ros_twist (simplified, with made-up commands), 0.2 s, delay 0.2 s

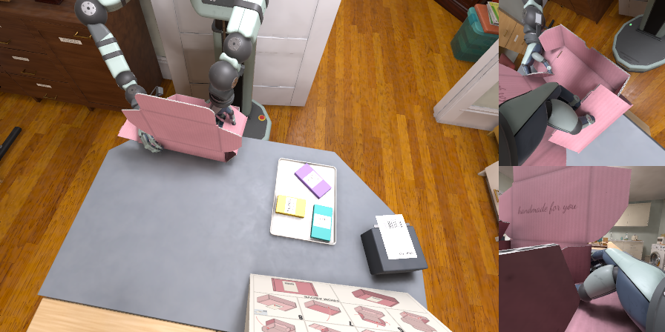R 607 -91 15, 32 80 -50, 90 -9 42, 48, tips 24 14 104, 17 75 105, 3 74 105, -10 69 102. L 546 113 96, 1 52 -86, 3 86 52, 0, tips 12 -26 104, 18 -36 103, 4 -37 104, -10 -38 102. Base. Camera 1041 231 765, -47 -4 -88, -17 98 5

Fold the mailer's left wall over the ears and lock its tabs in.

right_twist: {linear: {x: 0.000, y: 0.000, z: 0.000}, angular: {x: 0.00, y: 0.00, z: 0.00}}
right_gripper: {position: 0.060}
right_thumb: {thumb_x: 0.000, thumb_y: 0.000, thumb_z: 0.000}
right_index: {index_x: 0.000, index_y: 0.000, index_z: 0.000}
right_middle: {middle_x: 0.000, middle_y: 0.000, middle_z: 0.000}
right_ring: {ring_x: 0.000, ring_y: 0.000, ring_z: 0.000}
left_twist: {linear: {x: -0.001, y: -0.001, z: -0.003}, angular: {x: 0.00, y: 0.00, z: 0.00}}
left_gripper: {position: 0.000}
left_thumb: {thumb_x: 0.000, thumb_y: 0.000, thumb_z: 0.000}
left_index: {index_x: 0.000, index_y: 0.000, index_z: 0.000}
left_middle: {middle_x: 0.000, middle_y: 0.000, middle_z: 0.000}
left_ring: {ring_x: 0.000, ring_y: 0.000, ring_z: 0.000}
cmd_vel: {linear: {x: 0.000, y: 0.000}, angular: {z: 0.00}}
